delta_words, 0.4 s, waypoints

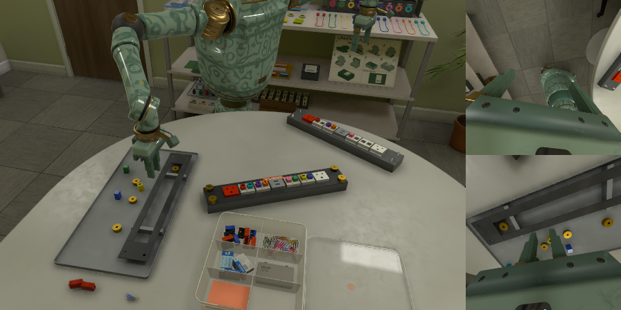R -225 674 809, 0 100 1, -27 0 -96, 25. L 533 530 1465, 0 100 0, -63 0 -78, 110. Base. Camera 763, 1 61 80, 100 -1 0

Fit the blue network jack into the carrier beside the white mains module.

R left 97 down 15 near 30 ccw 3 L right 0 B500500500
